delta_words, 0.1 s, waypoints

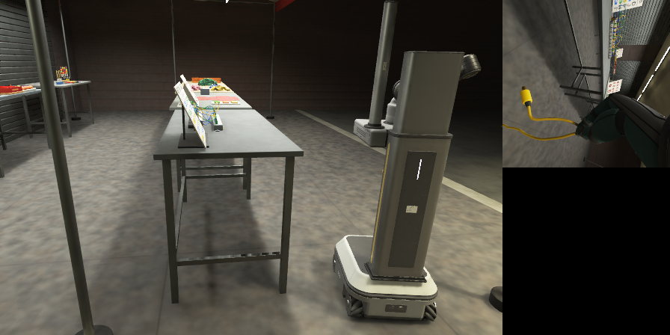R 838 289 1922, 22 71 68, -95 0 30, 0, tips 13 36 104, 15 44 106, 5 38 52. Base. Camera 1203, 1 31 95, 100 -2 0

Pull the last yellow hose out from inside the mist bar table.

R right 0 tipaway 1 open 1t501515493i502483492m500500500 B516497511
